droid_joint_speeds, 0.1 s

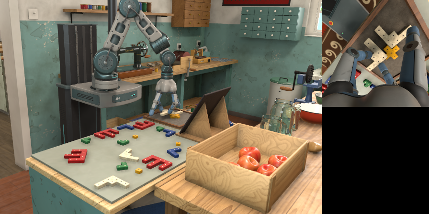R joints 38 -86 16 132 0 32 48, 387 112 62, 0 0 -100, 100 -1 0, 31, tips 0 -25 157, 108 0 151, 0 26 157, -108 0 151. Torso joints 590. Base. Camera 1306 -1052 507, -61 74 -28, 77 64 3

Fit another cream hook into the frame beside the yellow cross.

[-0.02, 0.02, 0.08, -0.01, 0.00, -0.07, 0.01, 0.89, 0.000, 0.000, 0.000, 0.000, 0.000, 0.000, 0.000, 0.000, 0.000, 0.000, 0.000, 0.000, 0.000, 0.000, 0.000, 0.00]
